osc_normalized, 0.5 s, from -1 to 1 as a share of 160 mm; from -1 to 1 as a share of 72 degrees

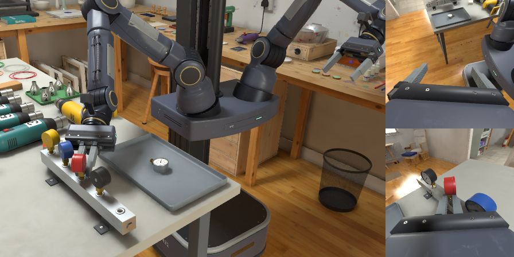R 340 -701 71, 74 -57 -37, -61 -79 0, 12. L 463 64 215, -14 -74 -66, -96 27 -11, 110. Camera 1061 -972 545, -70 56 -44, 61 79 5

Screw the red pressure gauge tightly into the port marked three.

[0.023, 0.016, 0.001, 0.000, 0.001, -0.207, 0.84, 0.000, 0.000, 0.000, 0.000, 0.000, 0.000, -1.00]
